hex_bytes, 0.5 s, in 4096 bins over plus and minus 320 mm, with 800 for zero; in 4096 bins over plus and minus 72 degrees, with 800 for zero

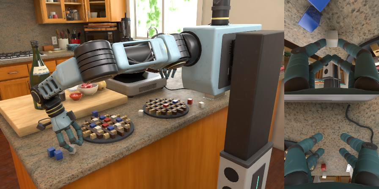R 153 349 1391, 0 100 0, 74 0 67, 34, tips 19 -25 131, 19 25 131, -19 25 131, -19 -25 131. L -254 432 725, 37 93 0, -2 1 100, 17, tips 19 17 130, 19 -16 131, -19 -6 127, -19 7 127. Base. Camera 469, -1 32 95, 100 2 0

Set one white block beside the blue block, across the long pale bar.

800800800800800800B1380080080080080080080080080080080080069192073D82B80F88EFB58008048088007EA80F8007E8813800816812800800800
